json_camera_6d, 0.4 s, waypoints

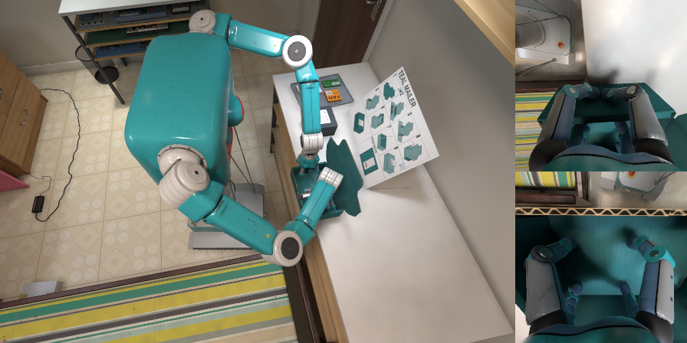R 241 125 1057, 1 45 89, 55 -75 37, 93, tips 0 -53 123, 53 0 123, 0 53 123, -53 0 123. L 206 -11 1104, 8 45 89, 57 -75 33, 12, tips 0 11 119, 12 0 119, 0 -14 117, -14 0 117. Base. Camera 1014, -1 -46 -89
{"right": {"position": [0.241, 0.125, 1.057], "rotation": [-0.834, -0.487, 0.260, 0.552, -0.747, 0.372], "gripper": 0.093, "thumb": [0.000, -0.053, 0.123], "index": [0.053, 0.000, 0.123], "middle": [0.000, 0.053, 0.123], "ring": [-0.053, 0.000, 0.123]}, "left": {"position": [0.206, -0.011, 1.104], "rotation": [-0.820, -0.479, 0.314, 0.567, -0.754, 0.331], "gripper": 0.012, "thumb": [0.000, 0.011, 0.119], "index": [0.012, 0.000, 0.119], "middle": [0.000, -0.014, 0.117], "ring": [-0.014, 0.000, 0.117]}, "base": [0.000, 0.000, 0.000]}

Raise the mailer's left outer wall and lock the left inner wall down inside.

{"right": {"position": [0.239, 0.129, 1.065], "rotation": [-0.833, -0.488, 0.261, 0.553, -0.744, 0.376], "gripper": 0.092, "thumb": [0.000, -0.052, 0.123], "index": [0.055, 0.000, 0.124], "middle": [0.000, 0.053, 0.123], "ring": [-0.050, 0.000, 0.124]}, "left": {"position": [0.205, -0.008, 1.109], "rotation": [-0.826, -0.475, 0.304, 0.560, -0.758, 0.336], "gripper": 0.013, "thumb": [0.000, 0.016, 0.121], "index": [0.013, 0.000, 0.119], "middle": [0.000, -0.017, 0.120], "ring": [-0.015, 0.000, 0.119]}, "base": [0.000, 0.000, 0.000]}
